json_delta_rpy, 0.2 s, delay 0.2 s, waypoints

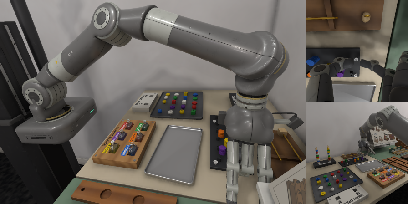R 745 -166 28, 0 -3 -100, -18 -98 3, 14, tips 0 -20 158, 30 122 159, 0 17 160, -30 125 157. Base. Camera 606 -521 391, -20 88 -43, 98 17 -11

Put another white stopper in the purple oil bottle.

{"arm": {"position": {"x": 0.1, "y": 0.5, "z": -10.3}, "rotation": {"roll": 0.0, "pitch": -0.1, "yaw": 0.0}, "thumb": {"thumb_x": 0.0, "thumb_y": -0.1, "thumb_z": -0.1}, "index": {"index_x": 0.0, "index_y": 3.2, "index_z": -3.2}, "middle": {"middle_x": 0.0, "middle_y": 0.3, "middle_z": -0.2}, "ring": {"ring_x": 0.0, "ring_y": -0.1, "ring_z": 0.1}}, "base": {"forward": 0.1, "left": 0.0, "turn_left": 0.1}}
